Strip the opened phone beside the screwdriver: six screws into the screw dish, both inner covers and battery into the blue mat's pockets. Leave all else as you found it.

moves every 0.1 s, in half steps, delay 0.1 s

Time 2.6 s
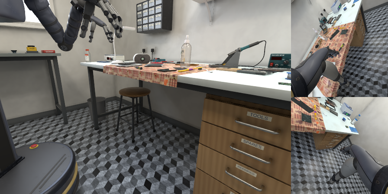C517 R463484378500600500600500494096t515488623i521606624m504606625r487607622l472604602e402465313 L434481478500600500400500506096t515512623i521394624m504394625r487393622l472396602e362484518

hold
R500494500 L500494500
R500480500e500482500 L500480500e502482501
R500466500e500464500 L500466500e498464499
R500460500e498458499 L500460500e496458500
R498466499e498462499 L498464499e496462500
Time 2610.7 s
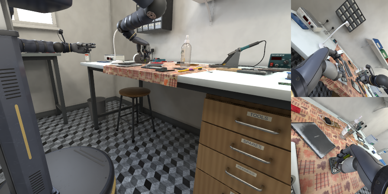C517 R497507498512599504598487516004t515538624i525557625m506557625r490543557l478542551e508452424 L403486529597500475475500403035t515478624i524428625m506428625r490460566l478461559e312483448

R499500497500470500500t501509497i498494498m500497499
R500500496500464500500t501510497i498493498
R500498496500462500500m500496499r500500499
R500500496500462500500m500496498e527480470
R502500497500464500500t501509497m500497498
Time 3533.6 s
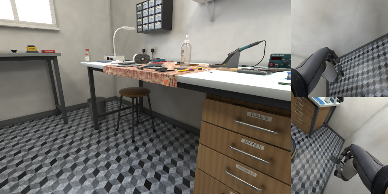C517 R606491134503600504569495572009t517528607i518561609m506544568r490541560l479540555e517470130 L637478242500600500422500562003t518466607i518440608m507456574r490460566l479461560e612424337

R501498503 B500500544
B500500550
L502500501 B500500556
B500500561
B500500565
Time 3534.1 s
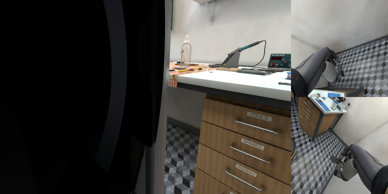C517 R625491154503600504554495584009t517528607i518561609m506544568r490541560l479540555e537470133 L634478266500600500411500546003t518466607i518440608m507456574r490460566l479461560e593424354

L499498502 B500500568
B500500572
B500500575
B500500578
R499500502 B500500580
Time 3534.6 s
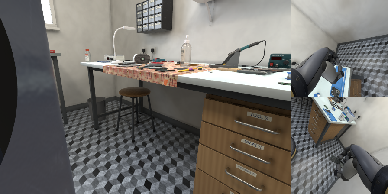C517 R644491189501600505529495595009t517528607i518561609m506544568r490541560l479540555e565470145 L623478300500600500402500520003t518466607i518440608m507456574r490460566l479461560e560424373

B500500582
B500500582
B500500583
B500500582
B500500581
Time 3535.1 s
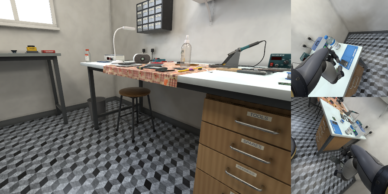C517 R653491234500600505498495600009t517528607i518561609m506544568r490541560l479540555e592470167 L598478333500600500401500489003t518466607i518440608m507456574r490460566l479461560e516424382

L498500499 B500500579
B500500578
B500500575
B500500571
B500500567
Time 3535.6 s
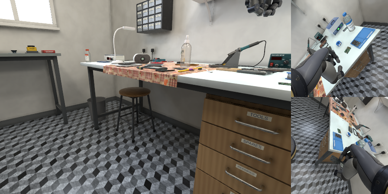C517 R649491277498600505468495595009t517528607i518561609m506544568r490541560l479540555e611470195 L567478355500600500408500460003t518466607i518440608m507456574r490460566l479461560e474424378

B500500563
B500500559
B500500553
R501500498 B500500548
B500500542
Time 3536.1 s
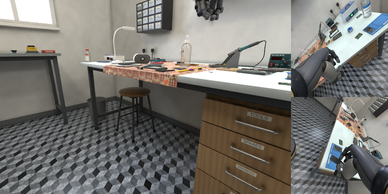C517 R637491308497600504448495585009t517528607i518561609m506544568r490541560l479540555e619470221 L540478365500600500420500440003t518466607i518440608m507456574r490460566l479461560e442424365

L503500499 B500500536
R501500498 B500500529
B500500522
B500500515
R502500497 L503498499 B500500509
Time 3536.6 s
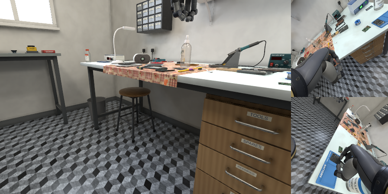C517 R629491323497600504438495578009t517528607i518561609m506544568r490541560l479540555e621470235 L525478368500600500428500431003t518466607i518440608m507456574r490460566l479461560e427424356

hold
hold
hold
R500522514500496500500
R500544529500494500500
